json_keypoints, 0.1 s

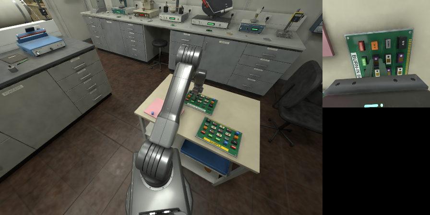R 610 -362 45, 0 0 -100, 79 -61 0, 14. Base. Camera -89 -9 737, 66 -6 -75, -9 -100 0
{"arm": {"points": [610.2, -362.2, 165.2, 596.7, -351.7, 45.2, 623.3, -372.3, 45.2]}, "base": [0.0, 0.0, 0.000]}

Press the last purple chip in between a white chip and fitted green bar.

{"arm": {"points": [610.0, -362.5, 158.6, 601.9, -356.2, 38.7, 617.8, -368.5, 38.6]}, "base": [-0.1, -0.1, 0.000]}
